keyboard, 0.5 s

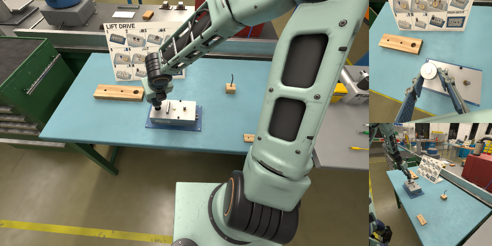R -124 533 474, -19 88 43, 91 0 41, 44. Base. Camera 693, 0 84 54, 100 0 0

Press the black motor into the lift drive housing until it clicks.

> a1 f3 x10
